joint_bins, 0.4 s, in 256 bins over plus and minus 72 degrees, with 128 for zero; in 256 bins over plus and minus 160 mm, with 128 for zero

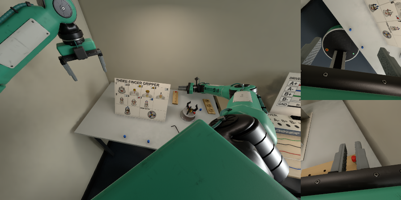R joints 31 72 -67 47 13 62 -123, 568 -692 86, 80 54 -26, 56 -83 -1, 17. L joints 95 6 -66 79 91 -115 75, 579 -51 469, 0 0 -100, 0 -100 0, 110. Torso joints 716. Base. Camera 122 -49 706, 56 -38 -73, -57 -82 0

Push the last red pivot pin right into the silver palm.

128 123 128 121 127 130 127 39 128 128 128 128 128 128 128 255 128 128 128 128
